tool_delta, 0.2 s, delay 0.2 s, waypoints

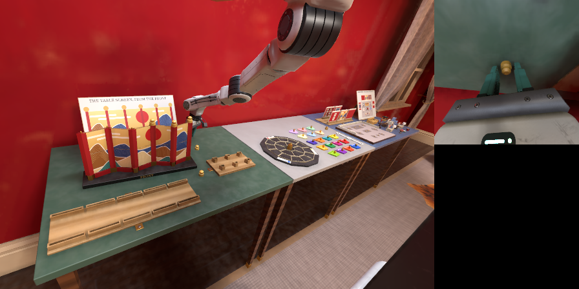R -98 551 1101, -18 98 11, -54 -1 -84, 34. Base. Camera 570, 6 47 88, 99 -13 0

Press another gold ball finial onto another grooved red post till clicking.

R500500500501501500466 B500500500
